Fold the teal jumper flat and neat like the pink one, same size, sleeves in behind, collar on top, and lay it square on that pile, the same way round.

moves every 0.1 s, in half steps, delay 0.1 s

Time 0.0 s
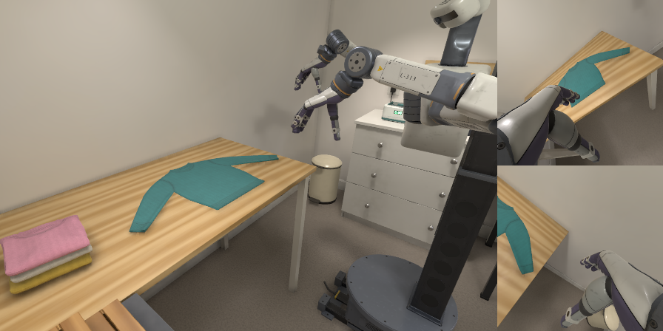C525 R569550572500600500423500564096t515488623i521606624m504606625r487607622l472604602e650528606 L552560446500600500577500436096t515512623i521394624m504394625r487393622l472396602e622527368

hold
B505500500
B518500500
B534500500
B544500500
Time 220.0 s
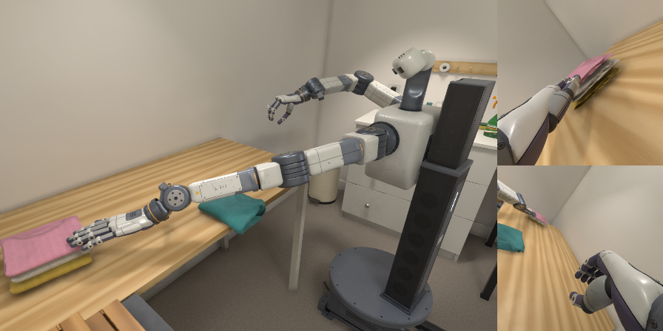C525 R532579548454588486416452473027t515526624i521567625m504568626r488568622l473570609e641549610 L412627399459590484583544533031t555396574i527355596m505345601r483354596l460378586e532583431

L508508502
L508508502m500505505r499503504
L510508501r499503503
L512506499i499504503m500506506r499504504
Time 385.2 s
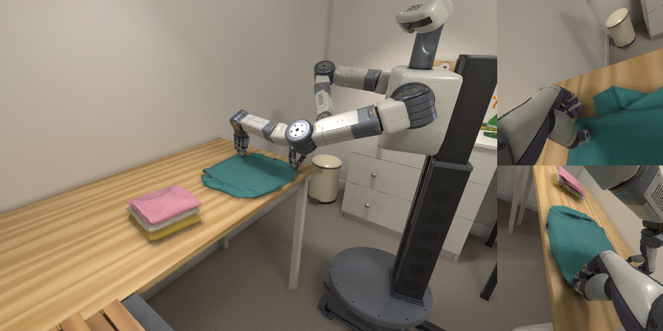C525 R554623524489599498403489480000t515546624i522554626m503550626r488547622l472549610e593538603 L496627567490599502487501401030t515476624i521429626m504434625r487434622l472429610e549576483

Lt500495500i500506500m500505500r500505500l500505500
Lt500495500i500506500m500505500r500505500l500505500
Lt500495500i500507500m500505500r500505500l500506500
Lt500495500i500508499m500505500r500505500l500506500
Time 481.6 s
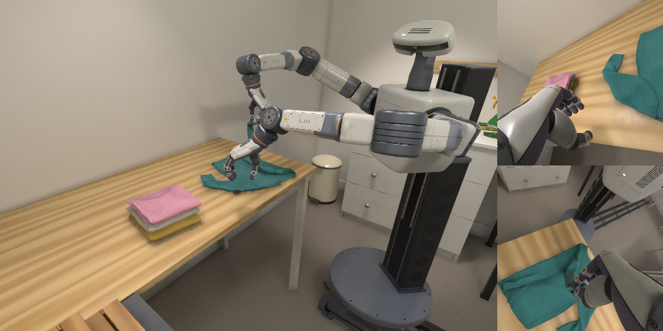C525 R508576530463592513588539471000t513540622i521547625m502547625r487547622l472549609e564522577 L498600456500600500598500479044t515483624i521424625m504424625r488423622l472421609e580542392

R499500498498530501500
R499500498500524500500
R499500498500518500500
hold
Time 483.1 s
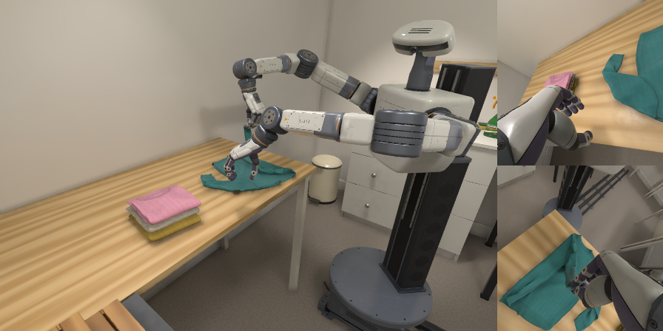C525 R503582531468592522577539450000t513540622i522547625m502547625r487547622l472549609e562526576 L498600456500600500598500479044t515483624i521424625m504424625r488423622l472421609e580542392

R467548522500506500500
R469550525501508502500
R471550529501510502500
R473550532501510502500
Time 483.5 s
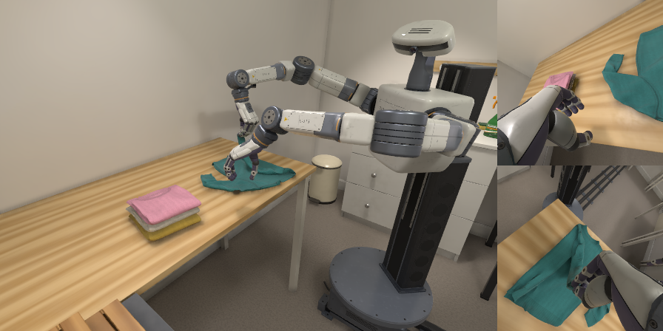C525 R496593537469592524574539446000t513540622i522547625m502547625r487547622l472549609e559533576 L498600456500600500598500479044t515483624i521424625m504424625r488423622l472421609e580542392

R475548535501512502500
R478550539501512502500
R480550539501512502500
R480548539501512502500
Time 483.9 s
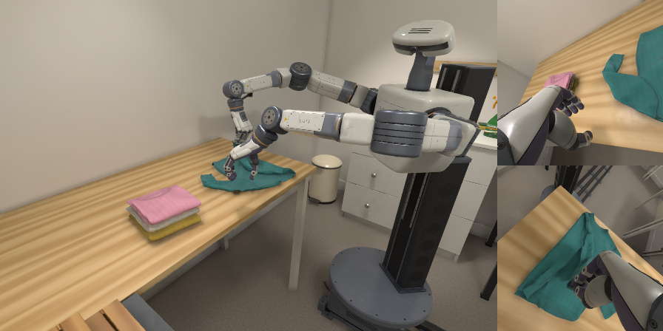C525 R491604545470592527569540440000t513540622i522547625m502547625r487547622l472549609e558539577 L498600456500600500598500479044t515483624i521424625m504424625r488423622l472421609e580542392

R480546539501510502500
R480548539500510500500
R480548539498510501500
R483544535498510501500
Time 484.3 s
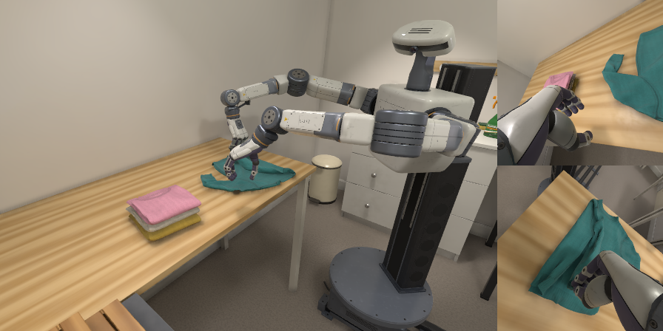C525 R487614554472591529564540434000t513540622i522547625m502547625r487547622l472549609e557546578 L498600456500600500598500479044t515483624i521424625m504424625r488423622l472421609e580542392

R486538533501508502500
R489530527501506502500
R492522520500504500500
R496512512
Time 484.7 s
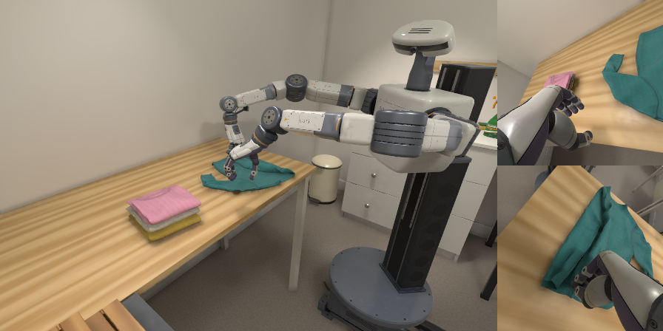C525 R485621560473591531560541431000t513540622i522547625m502547625r487547622l472549609e556552578 L498600456500600500598500479044t515483624i521424625m504424625r488423622l472421609e580542392

hold
hold
hold
hold
R500500500500502500500
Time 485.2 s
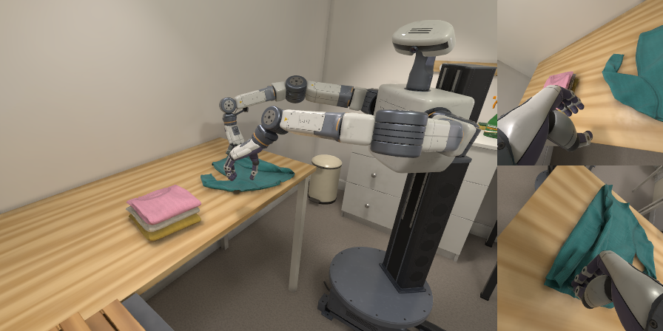C525 R484622560473591531560541431000t513540622i522547625m502547625r487547622l472549609e556552578 L498600456500600500598500479044t515483624i521424625m504424625r488423622l472421609e580542392

hold
R505502497
R510506493
R512508492
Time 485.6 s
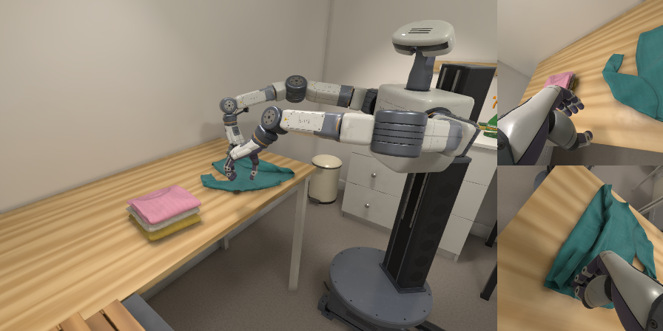C525 R486622560474591531560541431000t513540622i522547625m502547625r487547622l472549609e556551579 L498600456500600500598500479044t515483624i521424625m504424625r488423622l472421609e580542392

R513506494500502500500
R509504496
R503502498
hold
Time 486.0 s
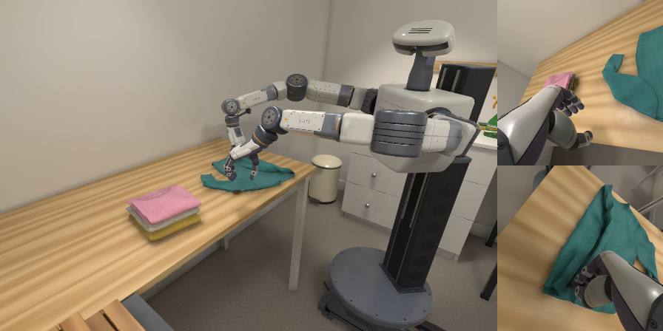C525 R487623559474591531559541430000t513540622i522547625m502547625r487547622l472549609e557551581 L498600456500600500598500479044t515483624i521424625m504424625r488423622l472421609e580542392

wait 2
Rt504520491i498487493m502495496r500503500l499503501
Rt503504498i499503499m501508499r500510500l499511501
Rt502489502i500515501m501515500r500514500l500518501
Rt502485503i500516501m501519501r500516500
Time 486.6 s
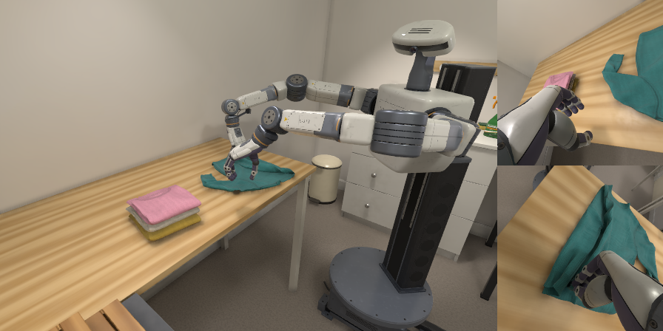C525 R487623559474591531559541430000t513541621i521552625m503552625r487553622l471556610e557551581 L498600456500600500598500479044t515483624i521424625m504424625r488423622l472421609e580542392

Rt502484503i500516500m501515500l501507499
Rt500493501i500508500m501507500r500507500l501505499
Rt500498500i500503500
Rt500501500
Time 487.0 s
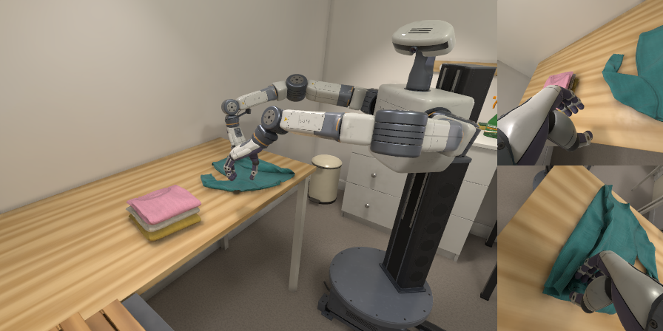C525 R487623559474591531559541430028t515525624i521568625m504568625r487567622l472568609e557551581 L498600456500600500598500479044t515483624i521424625m504424625r488423622l472421609e580542392

Rt500501500
hold
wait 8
R498482501500494500500t500492500i500508500m500508500r500509500l500508500e501484494
R499462503500488500500t500491500i500509500l500509500
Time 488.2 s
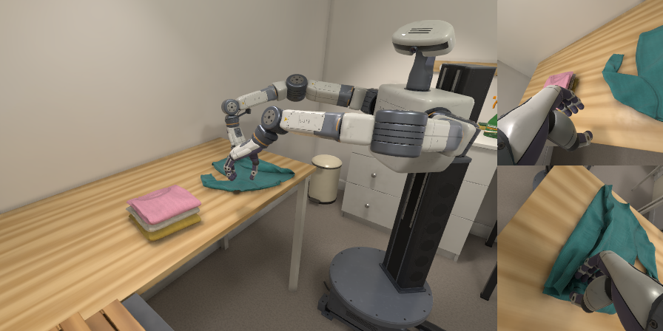C525 R487622559473591531560541431030t515525624i521569626m504570625r487570622l472572609e557549581 L498600456500600500598500479044t515483624i521424625m504424625r488423622l472421609e580542392

R499452503501484502500m500507500
R501452502500478500500
R501460502500472500500
R502470499500466500500
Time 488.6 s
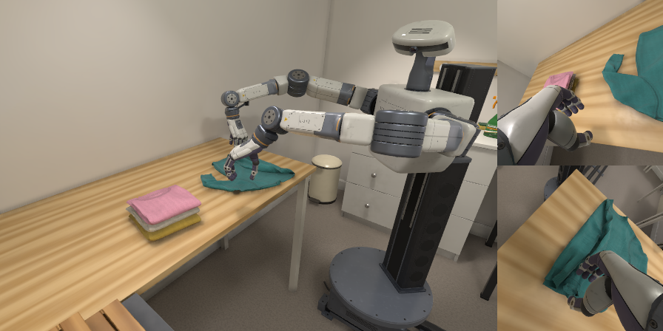C525 R487612559468591526570541442044t515518624i521577626m504576625r487577622l472579609e558545581 L498600456500600500598500479044t515483624i521424625m504424625r488423622l472421609e580542392

R503476493500464500500
R503478491500462500500
R503480491502462499500
R503484491502464499500
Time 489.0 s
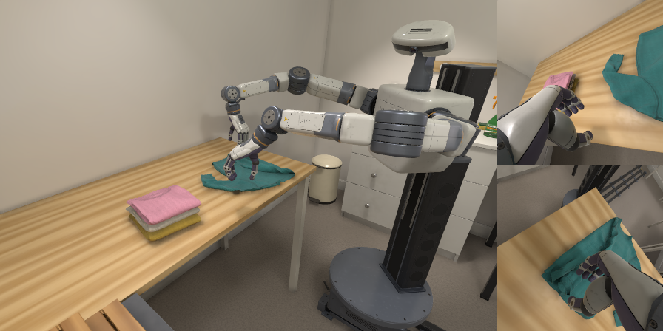C525 R488607557462591516584541464044t515517624i521577626m504576625r487577622l472579609e558542580 L498600456500600500598500479044t515483624i521424625m504424625r488423622l472421609e580542392

R504486488500464500500
R504488488500464500500
R502490489500464500500
R502492489500464500500
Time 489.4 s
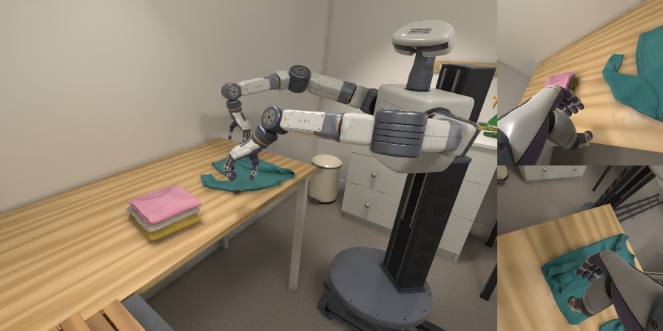C525 R488605554459591505590541488044t515517624i521577626m504576625r487577622l472579609e558540579 L498600456500600500598500479044t515483624i521424625m504424625r488423622l472421609e580542392

R502494492500464500500
R500494493500464500500
R499494496502464499500
R498494494502464499500
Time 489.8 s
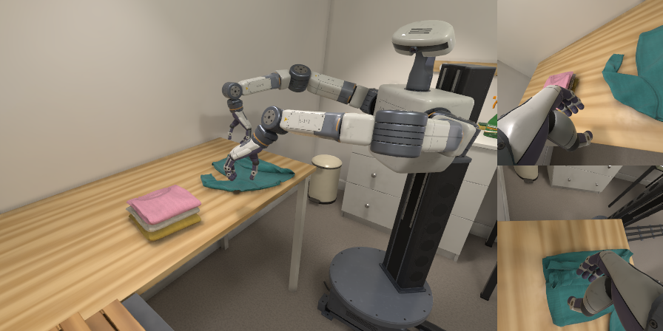C525 R488603552460591495590541513044t515517624i521577626m504576625r487577622l472579609e558540579 L498600456500600500598500479044t515483624i521424625m504424625r488423622l472421609e580542392

R498496494500464500500
R498496494500464500500
R498496497502464499500
R499496496502462499500
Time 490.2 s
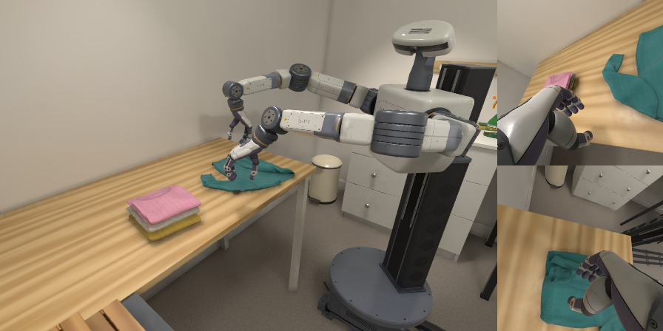C525 R488602551463592484583540538044t515517624i521577626m504576625r487577622l472579609e558539578 L498600456500600500598500479044t515483624i521424625m504424625r488423622l472421609e580542392

R498496494500464500500
R497496495499464498500e501490494
R497498495502464499500
R497498495502464499500
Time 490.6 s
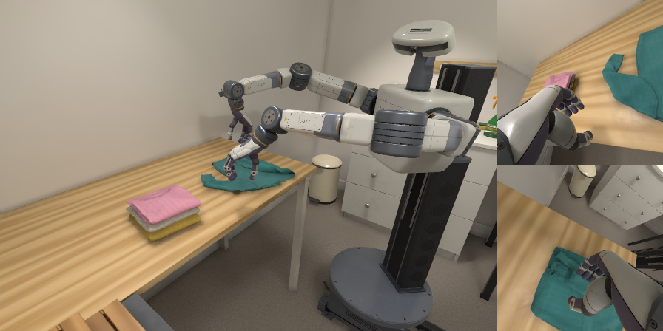C525 R488602549469592475570540559044t515517624i521577626m504576625r487577622l472579609e559537578 L498600456500600500598500479044t515483624i521424625m504424625r488423622l472421609e580542392

R497498495500464500500
R495498496500464500500
R492500496502464499500
R494500494502462499500
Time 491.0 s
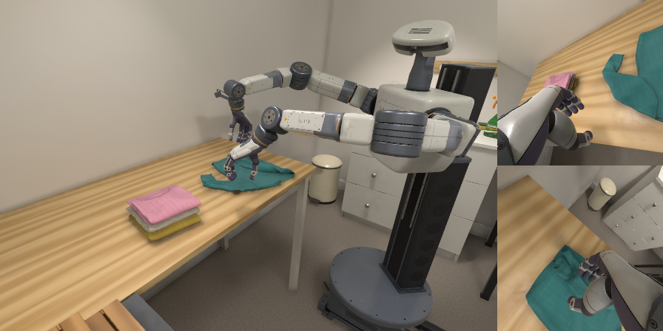C525 R487601548478592468552539576044t515517624i521577626m504576625r487577622l472579609e558537577 L498600456500600500598500479044t515483624i521424625m504424625r488423622l472421609e580542392

R494500494502462499500
R492498496503464501500
R491500494504466499500
R493500493504464499500
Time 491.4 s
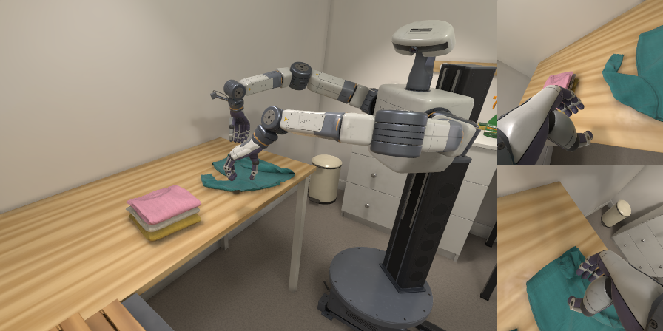C525 R486601547488593465529537588044t515517624i521577626m504576625r487577622l472579609e558537577 L498600456500600500598500479044t515483624i521424625m504424625r488423622l472421609e580542392

R493500493504464499500
R493500493506464501500
R493500493506464501500
R493500493504464499500
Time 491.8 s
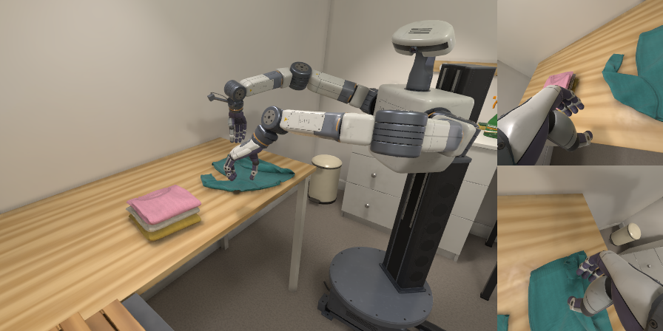C525 R485601545497594467503533594044t515517624i521577626m504576625r487577622l472579609e558537576 L498600456500600500598500479044t515483624i521424625m504424625r488423622l472421609e580542392

R492498491504464499500
R492500491504464499500
R493500493503464501500
R493500493503464501500
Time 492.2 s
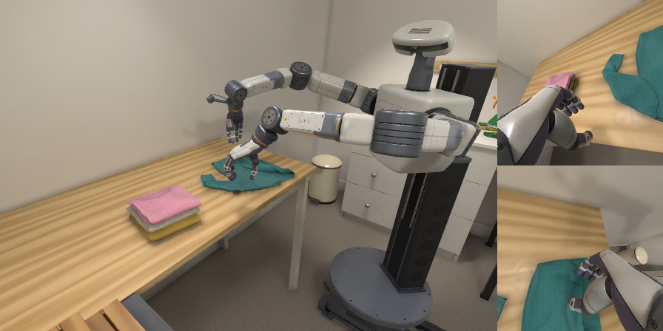C525 R483601543506595470478531593044t515517624i521577626m504576625r487577622l472579609e558537576 L498600456500600500598500479044t515483624i521424625m504424625r488423622l472421609e580542392

R492498491506464501500
R492500491507464503500
R492502491506464506500
R490502492504466507500e506490506
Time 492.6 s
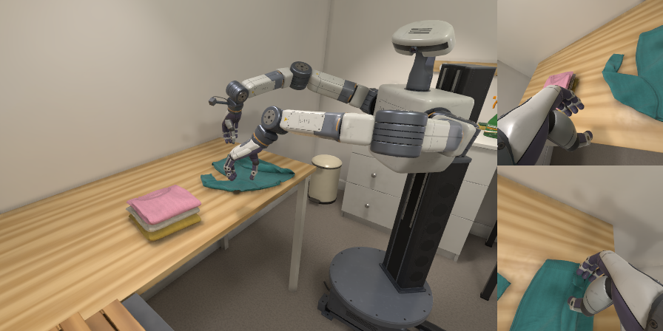C525 R482601542512597477452526584044t515517624i521577626m504576625r487577622l472579609e558537576 L498600456500600500598500479044t515483624i521424625m504424625r488423622l472421609e580542392

R488502493507466507500
R488502493507464507500
R490504492506464506500
R488504493506466506500
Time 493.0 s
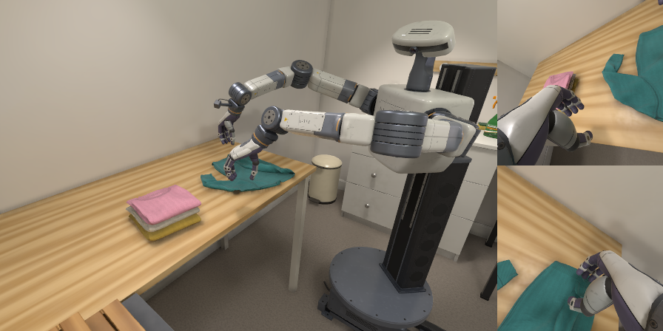C525 R479602540513598485431519569044t515517624i521577626m504576625r487577622l472579609e559535577 L498600456500600500598500479044t515483624i521424625m504424625r488423622l472421609e580543392

R487504494507466507500
R487506494506466508500
R488506496504468507500
R488504496505470504500
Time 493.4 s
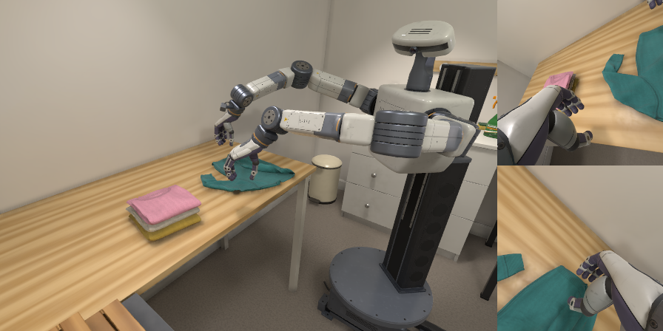C525 R477603540510599493414513550044t515517624i521577626m504576625r487577622l472579609e560536579 L498600456500600500598500479044t515483624i521424625m504424625r488423622l472421609e580543392

R491504497505476504500
R493504497503484505500
R497502499501492502500
hold
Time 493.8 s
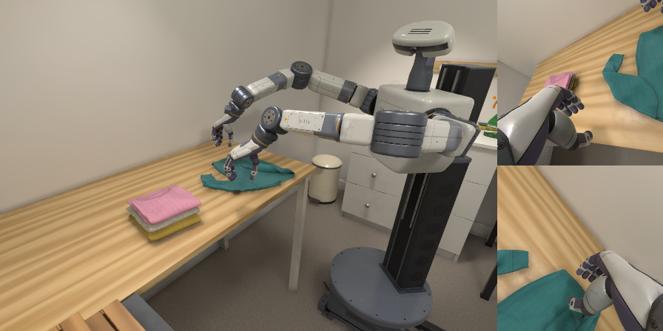C525 R475604539509600496408510539044t515517624i521577626m504576625r487577622l472579609e560537580 L498600456500600500598500479044t515483624i521424625m504424625r488423622l472421609e580543392

hold
hold
R493504497501500502500t500501500i500499500m500499500r500499500l500499500 L496502508500494500500
R486510497 L489506517500486500500
R478516500501500504500 L483512525500480500500
